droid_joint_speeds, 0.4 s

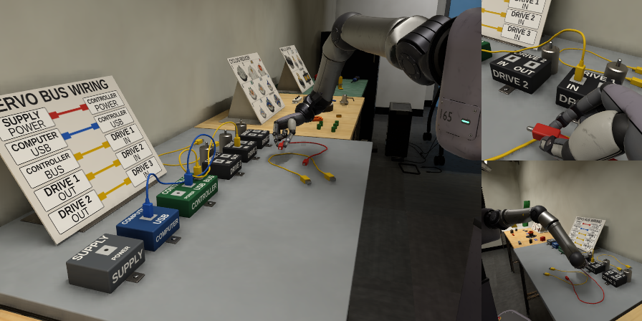R joints 147 75 -69 61 -112 77 96, 227 -587 878, 31 60 -74, 89 -46 1, 2, tips 13 28 104, 14 48 105, 5 38 53, -8 36 47. Torso joints 792. Base. Camera 560 538 1209, -18 -93 -31, -98 19 0

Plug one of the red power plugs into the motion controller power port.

[-0.01, -1.02, 0.02, 0.94, -0.03, -0.30, -0.71, 0.99, 0.000, 0.000, 0.000, 0.000, 0.000, 0.000, 0.000, 0.000, 0.000, 0.000, 0.000, 0.000, 0.000, 0.000, 0.000, 0.000]
